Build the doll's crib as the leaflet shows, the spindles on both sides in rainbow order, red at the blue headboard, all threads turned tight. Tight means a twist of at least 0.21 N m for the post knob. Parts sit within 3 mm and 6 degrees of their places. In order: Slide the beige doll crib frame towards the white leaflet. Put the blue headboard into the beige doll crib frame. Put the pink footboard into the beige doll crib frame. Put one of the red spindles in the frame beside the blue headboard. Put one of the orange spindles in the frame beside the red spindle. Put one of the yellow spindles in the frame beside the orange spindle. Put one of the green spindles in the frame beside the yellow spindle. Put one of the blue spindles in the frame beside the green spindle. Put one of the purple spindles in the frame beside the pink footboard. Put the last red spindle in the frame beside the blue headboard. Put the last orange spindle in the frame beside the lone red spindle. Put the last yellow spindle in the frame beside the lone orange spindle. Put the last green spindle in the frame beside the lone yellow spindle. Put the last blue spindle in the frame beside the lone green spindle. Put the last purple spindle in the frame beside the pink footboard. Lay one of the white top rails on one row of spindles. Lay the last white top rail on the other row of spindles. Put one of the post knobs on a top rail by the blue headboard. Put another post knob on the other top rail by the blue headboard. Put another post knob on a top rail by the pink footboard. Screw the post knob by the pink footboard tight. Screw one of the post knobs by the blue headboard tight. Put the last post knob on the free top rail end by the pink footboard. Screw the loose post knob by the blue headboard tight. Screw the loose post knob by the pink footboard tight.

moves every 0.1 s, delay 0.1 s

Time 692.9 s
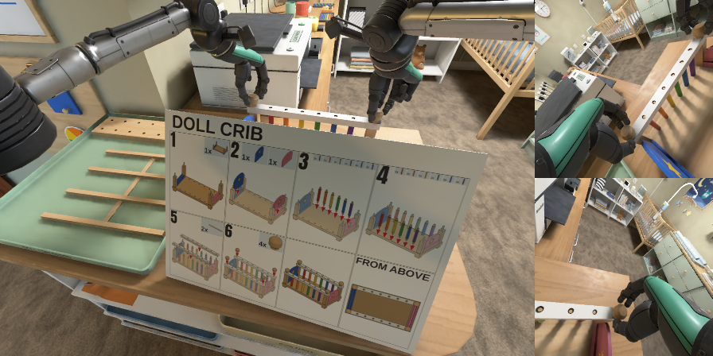C546 R557574371500600499555500584031t516524624i524570625m506569624r490543556l478542551e585516276 L488576391500600499449499414029t517474624i524432625m506430625r490457556l478458551e425531304 E511534

R500500500500447502500m500500501r500499502l500499501e536511482 L502499500500449499500t499502500i500499500r500502503l500501501
R500500500500448502500m500502501r500498506l500498505 L502499500500449499500t498502500i499499500r500502507l501502505
R499499500501450502500m501502501r500498504l500499504 L502499500500450499500i499498500m500499500r500502506l500501504e535489506
R500499500501451502500r500499506l501499506 L501499501499451499500t499501500r500500502l501501505
R500499500501451502500r500499505 L501499501499451500500r500500502l501501504
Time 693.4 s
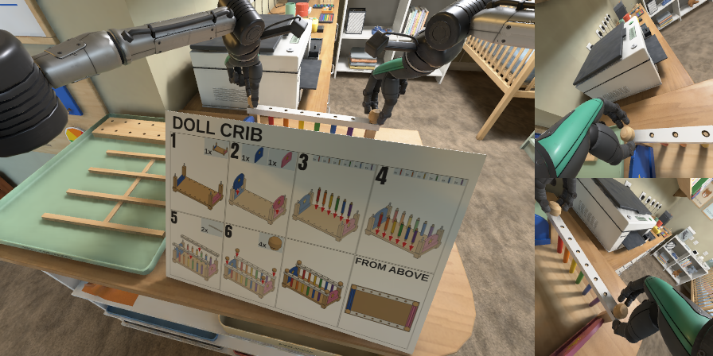C546 R557575371501600499463501593033t515523624i524570625m506570625r490541563l478539557e597524271 L488576392501600500540500408032t515476624i523429625m506429625r490459562l479460557e437526306 E511534

R500500500501460502500l501499504 L501500499499460500500r500500502
R499500500501474502500r500500502 L501500498499474500500l500500502
R499499500501485501500 L500500498499485500500r500500502l500500501
R498499499500489500500r500500501 L500500498499489501500r500500502
R499499499500490500500 L500500499500490501500
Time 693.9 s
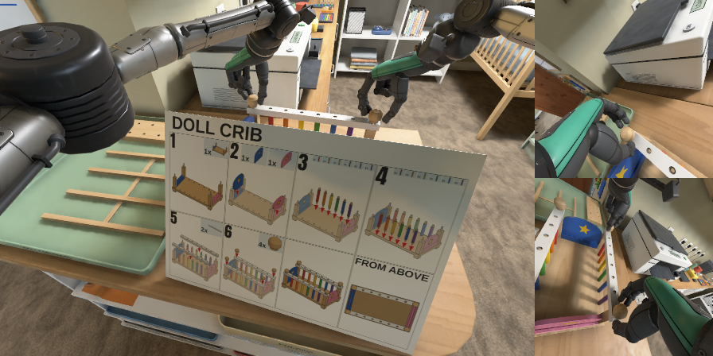C546 R557575371500600500431500572033t515523624i524570625m507570625r490540566l479539560e594531274 L489576392500600500571500430033t515477624i523429625m506429625r490460566l479461559e454528306 E511534

R500500500500490500500 L500500500500490500500
R500500500500490501500 L500500500500490500500
R500500500500490500500 L500500500500489500500
R500499500500490500500 L500499500500489500500
R500499500500490500500 L501498500500490500500
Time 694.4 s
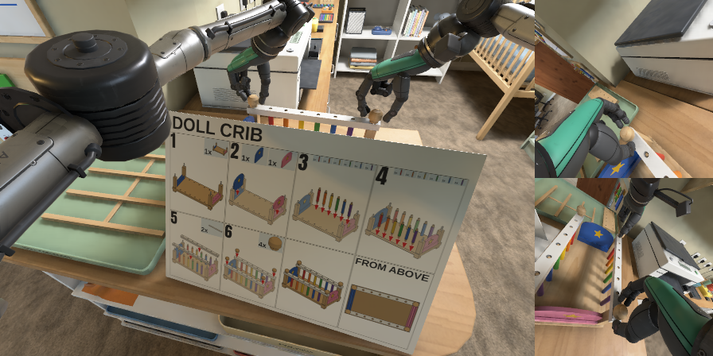C546 R557575371500600500420500560033t515523624i524570625m507570625r490540566l479539560e589533277 L489576392501600500582499443033t515477624i523429625m506429625r490460566l479461559e465529304 E511534

R500499499500491500500 L499500497500492501500e550509482
R500500499 L499501496500495501500
hold
hold
hold
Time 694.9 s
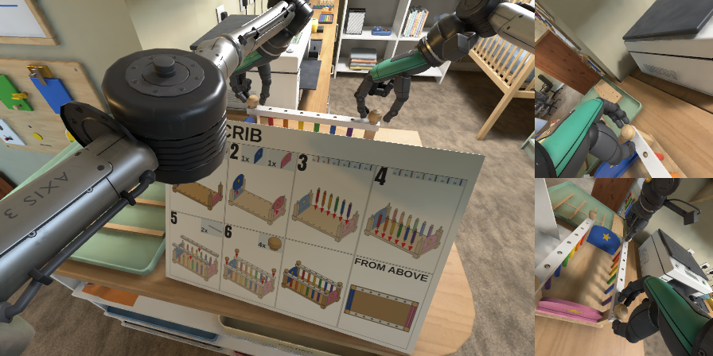C546 R557575371500600500416500554033t515523624i524570625m507570625r490540566l479539560e585533278 L489576391500600500586500449033t515477624i523429625m506429625r490460566l479461559e478532299 E511534

hold
hold
Rt500505500i499495500m500495500 L501499500500501500500t500497500i500503500m500504500
R500499500500501500500 L500499501t500496500i500504500m500505500e490498505
R500499500500502500500t499505500i500495500m500495500 L500500501500502500500m500505500e482497509
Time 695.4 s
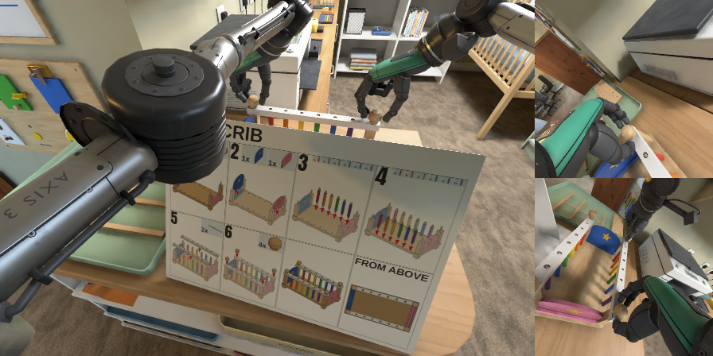C546 R557575371500600500416500554026t516526624i523567626m507567625r490540566l479539560e585533278 L489576392500600500586500449028t516474624i524432625m506432625r490460566l479461559e476531300 E511534

R500500500500502500500t500502499i500499499m500499499 Lt499497500i500504500m500504500e480497509
R500500500500502500500t500508498i500497499m500497498r500500498l500501498 L501499500500502499500t500501500i500499500m500501500
R500500499500503500500t501515495i499494498m499494497r500500497l501500497 L501500500500503500500t500495499i500501500m500503499r500500499l500500499
R500499500500509500500t501516495i499493498m499493498r500500497l501500497 L501499501500509500500t501491498i499503499m500505498r500500497l500500497
R500499500500516500500t502516496i499493498r500500497l501500497 L501499500500516500500t500495499i500502499m500504498l501500497
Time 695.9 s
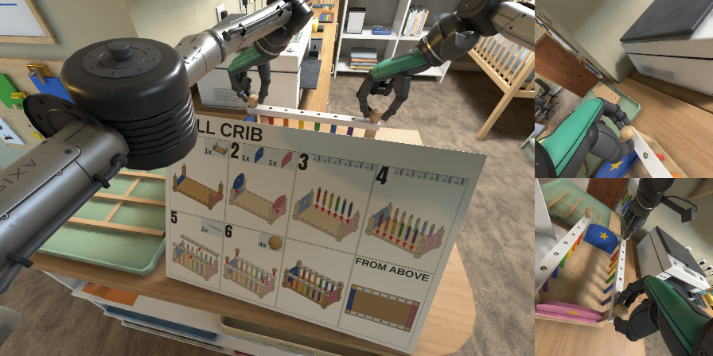C546 R557575371500600500420500560021t515529624i524564625m506565624r490540563l479539557e588533277 L489576392500600500582500443022t515471624i523434625m506434626r490460565l479461558e466530303 E511534

R500499500500521500500t502515496r500500497 L500499500500521499500t501496499i500502500r500500497
R500499500500522500500i499493498r500500497l500500498 L500499499500522499500t500494499i500502500m500505498r500500497l501499498
R500500500500524500500r500500497l500500498 L500499500500524500500t500492498i500503500m500506498l500500498
R500500500500533499500 L500499500500533500500r500500497l500500498
R500500500500542499500r500501497l500501498e508477492 L500499500500542500500t500489497i499505499m500508498l500500498
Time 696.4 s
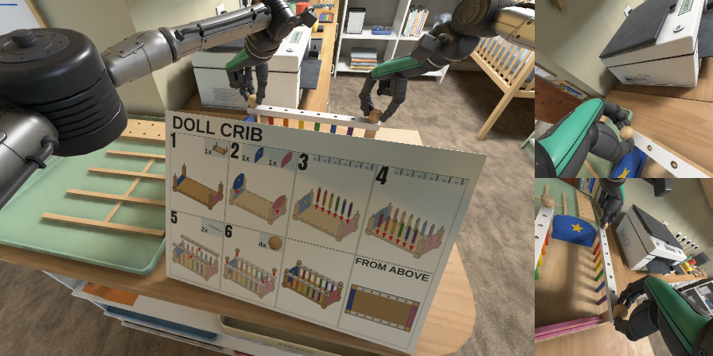C546 R557575371500600500452500588021t515529624i524564625m506564625r490540559l479539554e597530272 L489576392500600500551500414021t516471624i524435625m506434625r490460560l479461554e444528306 E511534

R500500500500548499500 L499499500500547500500t500488497r500499497l500499498
R500500500499550500500 L499499500500549500500t500486496i499506498m500509497l500499498e460505494
R500500500499551500500t502514496r499501499l500501499 L499500500500551500500
R500500500500552499500 L498500500501552499500t499487496i500504499m500508497r499499499l500499499
R501500500500553499500 L498500500501551499500t499488497m500507497r499499499l500499499
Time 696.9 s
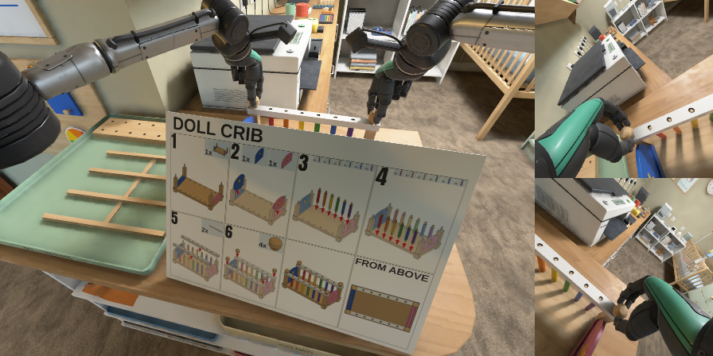C546 R557575371500600499534501594021t515529624i524564625m506564625r490542557l478541552e591520274 L489576391500600499468499405020t516471624i524436625m506435625r490459557l479459552e426532304 E511534

R501500500500552499500m500495498r500502499l500501499 L498500501500550500500t499489497i499503499
R501500500500548499500e455502520 L499501501500546500500i499503499r500499499
R501500500499543499500 L499501500500542500500t498490497m500506498
R500499500499537499500 L499501500500537500500t497490497r500499499
R500500499500524500500 L499502500500524500500
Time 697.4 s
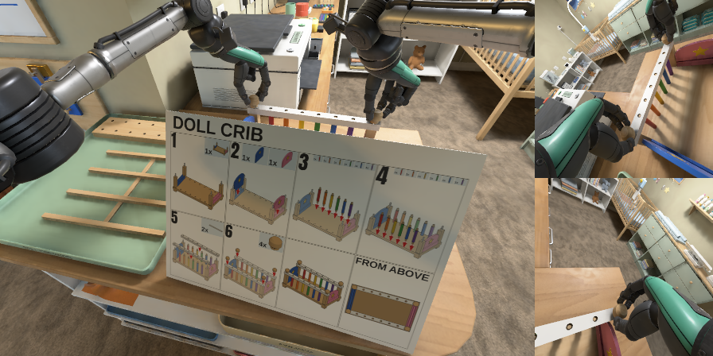C546 R557575371500600500593500537021t516529624i524564625m506564624r490543556l478542551e570521282 L489575391501600500409501459021t517471624i524435625m506435626r490457556l478458551e435536306 E511534

R500500499500510500500 L500501499500510500500t497489497
hold
Lt497488497i499504499m500507497
L499501500499500500500
hold
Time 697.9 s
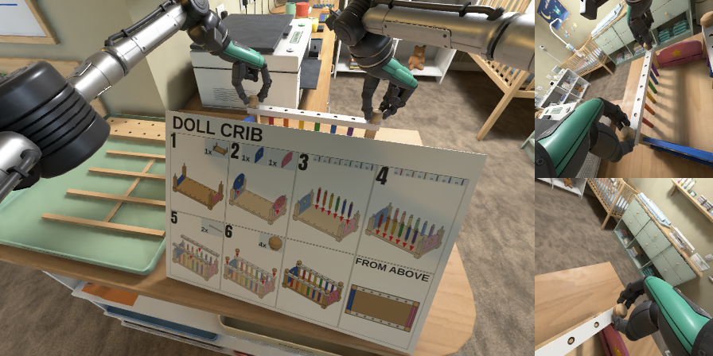C546 R557575371500600500594500533021t516529624i524564625m506564624r490543556l478542551e566522283 L488575391501600500407501463020t516470624i523435625m506435625r490457556l478458551e439535306 E511534

Lt497489497i500504499
hold
Rt500507498i499496499m500498499 Lt498495499i500502500m500504499
R501500500500498500500t500499500i500499500m500499500 L500501500500499500500t501500500i499500500m500501500
R501500500500489500500i500501500m500501500 L500501500500490501500t500501500i499499500m500499500
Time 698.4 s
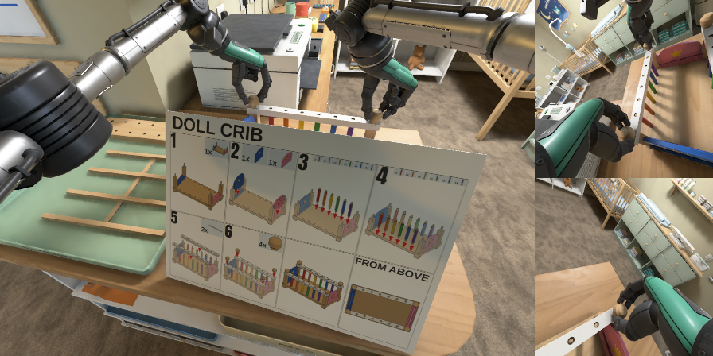C546 R557575371500600500594500533022t516527624i524565625m506564624r490543556l478542551e566522283 L488575391501600500407501463022t517471624i524435625m506434626r490457556l478458551e439535306 E511534

R500500500500475500500t500499500i500502500m500502500e531488490 L500501501499475500500t500501500i500498500m500498500e468500496
R500500500500463501500t500499500i500503500m500503500 L500499500499464499500t500502500i500498500m500498500
R500499499500456501500t500498500i500503500m500503500 L501498500500457499500t500502500i500497500m500497500
R500499499500451502500t500498500m500503500 L502498499500453499500t500503500i500497500m500497500
R500499499500448502500e543501478 L503498500500450499500m500497500r500500501l500500501
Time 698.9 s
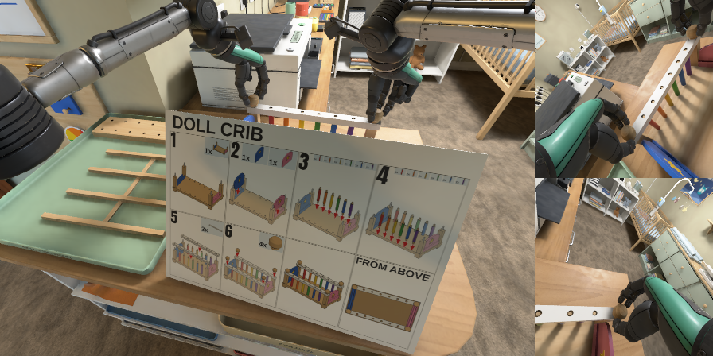C546 R557575371500600499558501581029t516524624i524568625m506568625r490543556l478542551e585519277 L488576391500600499445499416029t517475624i523431625m506431626r490457556l478458551e425533304 E511534

R500500500501446502500t499499500i500502500m500502500r500498504l500498504 L502498500500448499500t499502500r500502504l500500503
R499499500501447501500r500499503l500499503 L502499501500448499500r500501503l500501503
R499499500501449501500t499499500r500498506l501498506 L501500501500449499500t499501500r500502506l501502505e533489506
R499499500501450502500r500499504l501500503 L501499501499451500500t499501500r500501505l500501503
R499499500501450502500r500500504l500500503 L501498500499451500500r500500504
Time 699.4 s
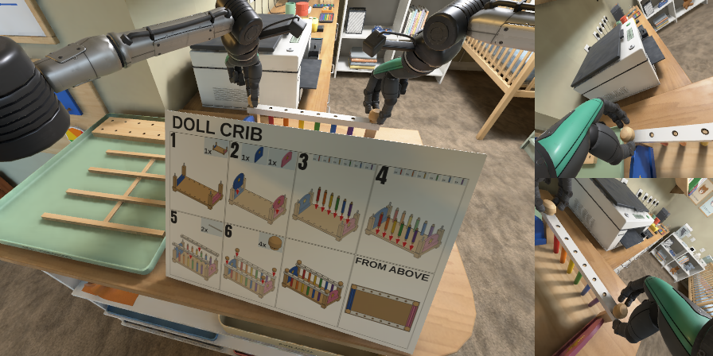C546 R557575371500600499466501594032t515523624i524570625m506570625r490541562l478540556e597526271 L488576392501600500537499407033t515477624i524430625m506429626r490460563l478460556e436528306 E511534

R499499500501456502500m501501500r500500502l500500502 L501500499499456500500r500500502l500500502
R499499500501468502500r500500502 L501501499500468500500r500500502
R499499500501478501500r500500502 L500500499499478500500
R499499500501482501500r500500502l501500501 L500499499499482500500r500500501l501500501
R499499500500483500500r500499501 L500499499499482500500
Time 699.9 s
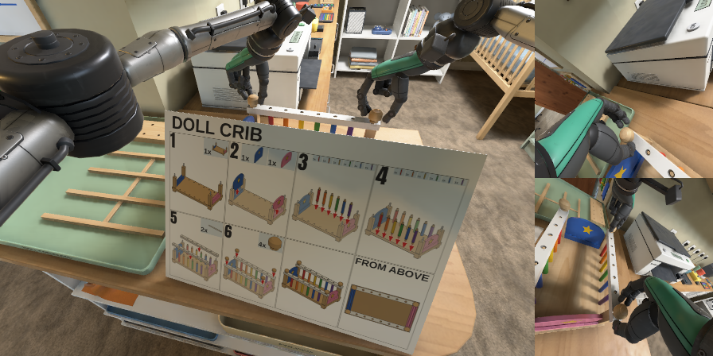C546 R557575371500600500426500567033t515523624i524570625m507571625r490541566l479540559e592533275 L489575392501600500576499435033t515477624i524430625m506429626r490460566l479460559e457529305 E511534

R500500500500483500500 L500500499500483501500
R500500500500485500500l500499501 L500501498500486501500l500501501e551506484
R500499500500491500500
L500498498
Le502500499
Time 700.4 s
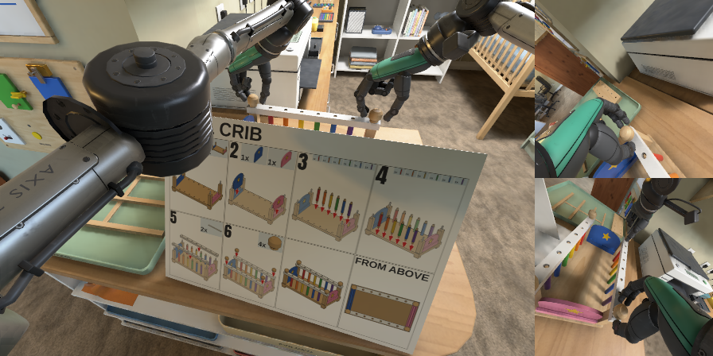C546 R557575371500600499416500554033t515523624i524570625m507571625r490540566l479539560e585533279 L489576392500600500585500448033t515477624i524430625m506429626r490460566l479461560e474531301 E511534

R499499500500500500500
hold
hold
hold
hold
Rt500503500i499498500m500497500 Lt500497500i500504500m500505499e493499503
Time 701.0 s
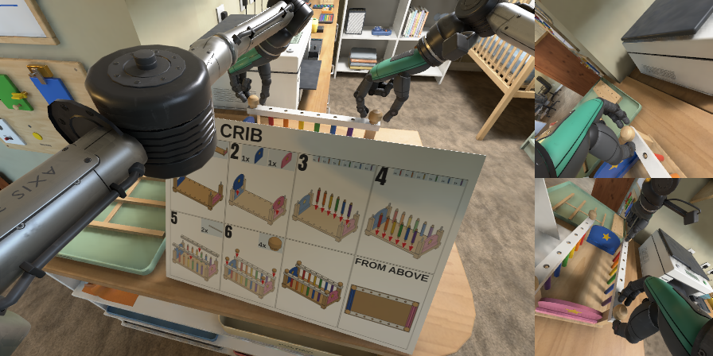C546 R557575371500600499416500554033t515523624i524570625m507571625r490540566l479539560e584534279 L489576392500600500585500448033t515477624i524430625m506429626r490460566l479461560e474531300 E511534

R500499499500501500500t500504500i499496500 L500499500500501500500t500495500i500505500m500506499
R500500499500502500500t500504500m500496500 L499499500500502500500i500505500m500506500
R500500500500502500500t500504500i500497500m500496500 Lt500496500i500503500
R500500500500502500500t500499500i500500501m500499501 L500500499500502500500t500498499m500501499
R500499500500503500500t500504499i500499500m499500500l500500499 L501500500500503499500t500493498i499503499m500503498r500500498l501499498
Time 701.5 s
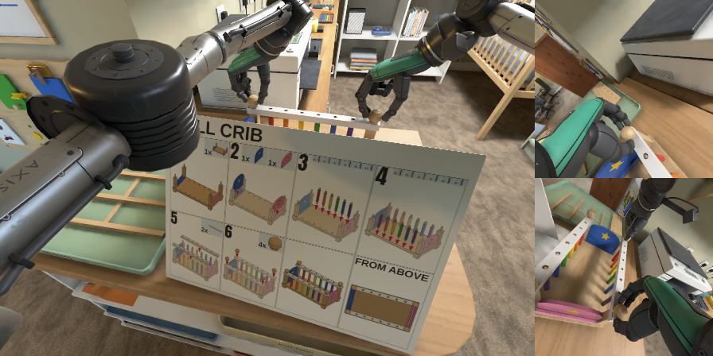C546 R557575371500600499417500556025t515527624i523566625m507566625r490540566l479539560e586534278 L489576392500600500584500446023t515473624i524435626m506434626r490460566l479461560e469530303 E511534

R500500499500511500500t501511498i500497499m499498499r500500498l501500498e516496492 L501500501500510499500t500491498i499504499m500505498r500500497
R500500499500519500500t501517496i499494498m500494498r500500497l501500497 L500499501500519500500t500491498i499505498m500505498r500500497l501500497
R499500499500523500500i499494498m500495498r500500497 L500499499500524500500t501490497m500506498r500500497l500500498
R499499500500524500500t503516496i499492498m500493498r500500497l501500497 L500499499500525500500t501489497i500505499r500500497l500500498
R499499500500531499500r500500497 L500499500500531500500t500492498i500503499m500505498r500500497l500500498e457494501
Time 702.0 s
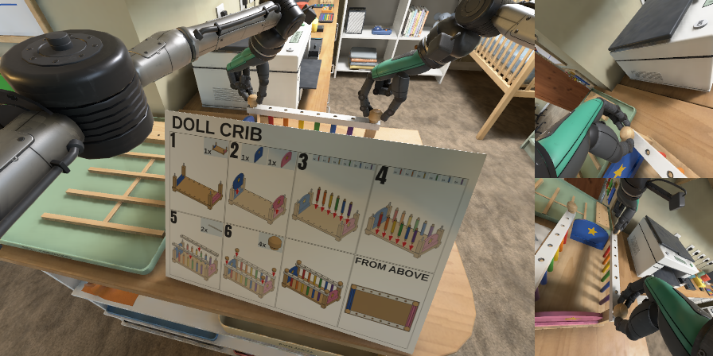C546 R557575371500600499434500575021t514529624i523565625m506565624r490540563l479539557e594531273 L489576392500600500567500426021t516471624i523435625m506434625r490460562l479461556e450528306 E511534

R500500500500540499500r500500497l501501498 L499499500500540500500r500500497l501499498
R500500500500547499500t503515495m500494498r500500497l500500498e504475493 L499499500500546500500l500499498
R499500500500550500500t503513496i499494498m500495498l500500498 L498499500500548500500t500490497i499503499m500506498r500499497l500499498
R500500500500551500500t502511497i499494499r500501498l500501498 L498499500500550500500t499488497i499505499m500507498l500500498
R500500500500552499500i499495499m500496499e475482512 L498500500501551500500t499487496l500499498
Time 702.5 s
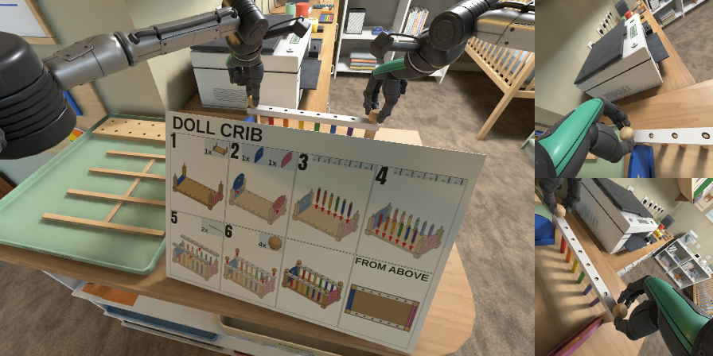C546 R557575371499600500510501600021t514529624i524565625m506565625r490540558l479540553e595521271 L489576391499600499492499400021t517471624i523436625m506435625r490459557l479459552e429529305 E511534

R500500500499552498500t503511497i499494499r500501499l500501499 L498500500501552499500t499485496i499507499m500509498r499499499
R500500501499552498500r499501499l500501499 L497500501500551500500m500509497
R500500501499550499500t503510497i499495498e454501521 L497501501500548500500t498486496r500498499
R501500500499545499500i499496499r500501499l500501499 L498501501500543500500t497489497i499505498m500507497
R500500500499540499500m500497499r500501499 L498502501500538500500t497491498i500504499m500505498
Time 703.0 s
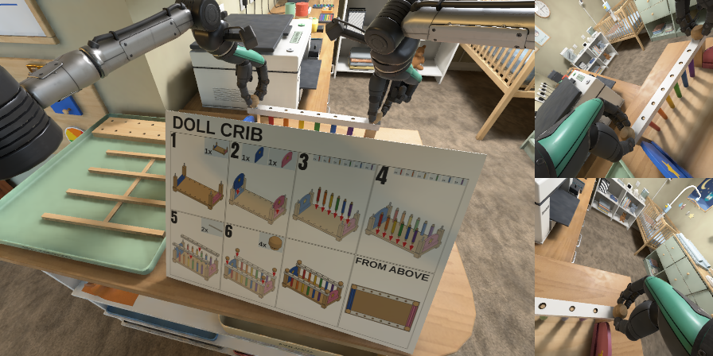C546 R557575371499600500577501564021t515528624i524564625m506564625r490541557l479541551e576519280 L489576391500600500424500435020t517471624i523437625m506435625r490457556l478458551e430536305 E511534

R500500499499531499500t503513497i499496499 L498502500500530500500t497493498i500503499m500504498
R500500499499517499500i499495499m500496499r500502499 L499502499499517500500t496493498
R500500499499506500500m500495498 Lt496494498i499503499
Lt497493498
Lt498491498m500506498
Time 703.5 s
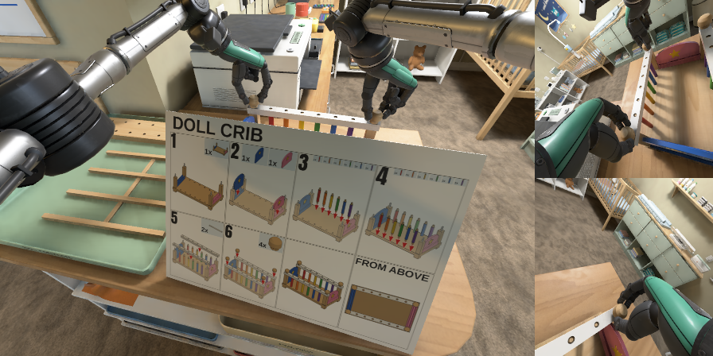C546 R557575371499600500594501534021t515529624i524565625m506565625r490543556l478542551e566522283 L489575391501600500406501465021t515471624i524436625m507434625r490457556l478458551e441535307 E511534

Rt502509498i499496499m500497499 Lt499489497i499505499m499507498
Rt500503500i500498500m500499500
R501500500500499500500t500499500i500501500m500501500
R500500500500498500500t500499500i500501500m500501500
R500500500500498500500t500499500i500502500m500502500
R500500500500498500500t500498500i500502500m500503500 Lt500491498i499504499
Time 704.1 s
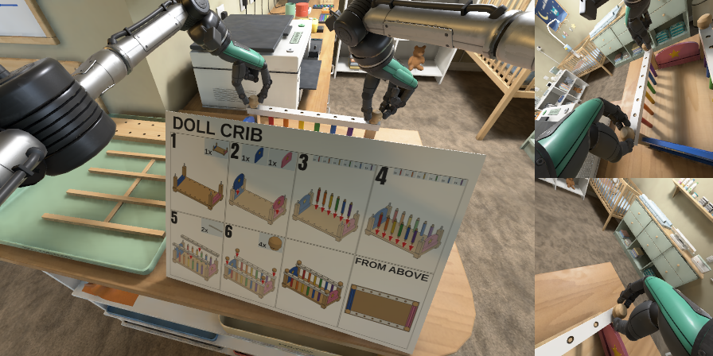C546 R557575371500600499593501536025t515526625i524567626m507566625r490543556l478542551e567522283 L488575391501600500406500465020t515471624i524437625m506434625r490457556l478458551e441535307 E511534

R500500500500497500500t500496500i500504500m500504500
R500500500500483500500e520490494
R500499501500467500500r500498504l500499503 Lt499492498m500506498
R501499500500457501500 Li500503499
R500500500501455501500r500498507l500498506
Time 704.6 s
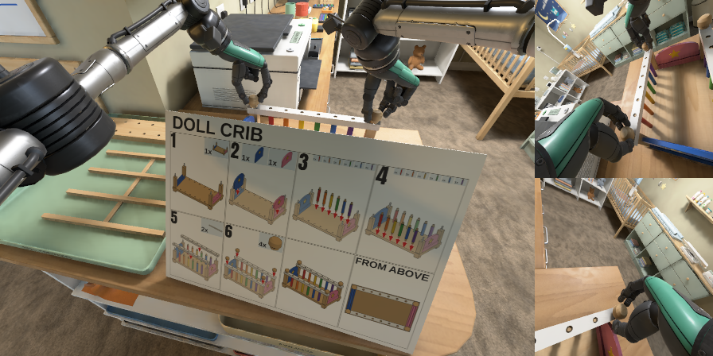C546 R557575371500600499579500562033t515523625i524570626m507570625r490542558l478541552e579518279 L489575391501600500406500465021t515471624i523436625m506434625r490457556l478458551e441535307 E511534

R499500500501455501500r500500504e540499481
R499500500500455501500r500500503l500500503
R499500500500454501500r500500502l501500502
R500500500500456501500
R500500500501470501500r500500502e514510493
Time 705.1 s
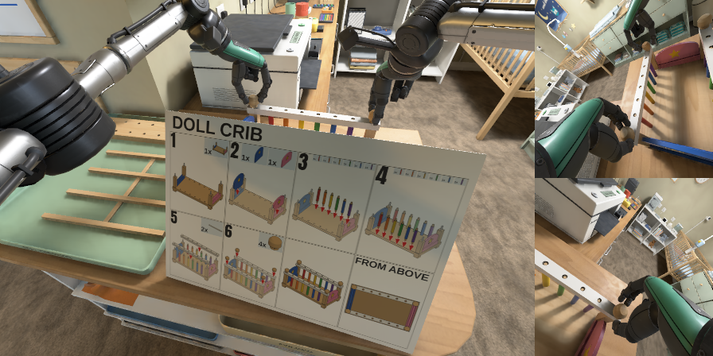C546 R557575371501600499505501600033t515523625i524571626m507570625r490541564l479539558e595521272 L488575391500600500406500465021t515471624i524436625m506434625r490457556l478458551e440535307 E511534

R501500500501487501500l500500501
Rr500499501
hold
hold
hold
R499500501
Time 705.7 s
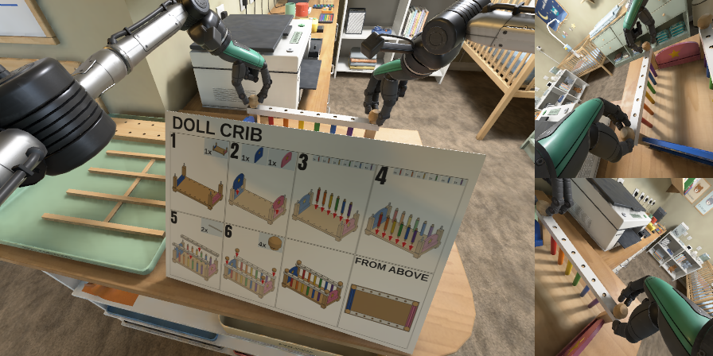C546 R557575371500600500494500600033t515523625i524571626m507570625r490540566l479539559e596522271 L488575391500600500406500465021t515471624i524436625m506434625r490457556l478458551e441535307 E511534

hold
Lt500491498i499504499
R499500500
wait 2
R500500500
Rt500506500i500494500m500495500
R500500500500501500500t500511500m500490500
Rt500505500i500494500m500495500
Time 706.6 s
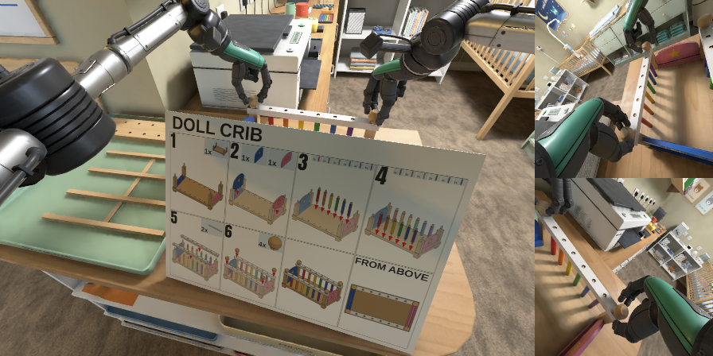C546 R557575371500600500494500600027t515526625i524567626m507567625r490540566l479539559e596522271 L488575391500600500406500465021t515471624i524436625m506434625r490457556l478458551e441535307 E511534

R500500500500502500500i500498500m500499500
Rt501514496i499493498m499494497r500500499l500500499
R500500500500502500500t503528489i498487495m499487494r500500497l500500497
Rt503533486i497484494m499484492l501500497
Rt502524491i498489496m500488495r500500497
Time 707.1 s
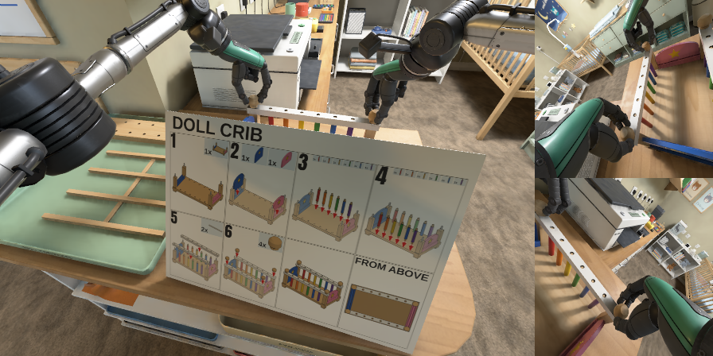C546 R557576371500600500497500600020t515530624i524564625m506565625r490540564l478539557e596522271 L488575391500600500406500465021t515471624i524436625m506434625r490457556l478458551e441535307 E511534

Ri498488496r500500497l501501498
Rl500500498
Ri498489496r500500497l500500498
Rt502523492l500500498
Rr500501497l500501498
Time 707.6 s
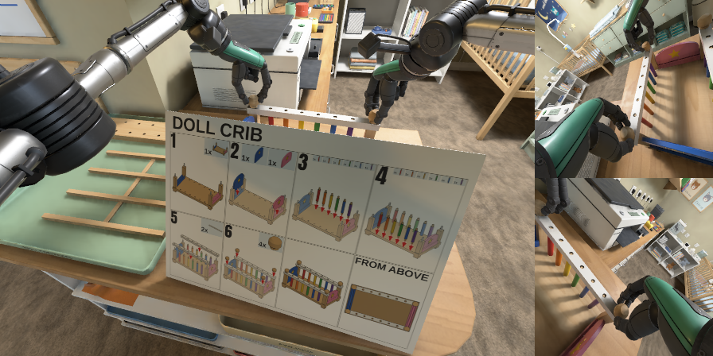C546 R557576371500600500497500600020t515529624i524564625m507565625r491540559l479540554e596522271 L488575391500600500406500465021t515471624i524436625m506434625r490457556l478458551e441535307 E511534

R500499501500503500500
R499499501499519500500
R499500501499538499500t503525491m499488495r499501499l500501499e479486510
R499500501500551499500t503524491
R500499501500552498500t505526490i498488496m499487494r499501499l500501499
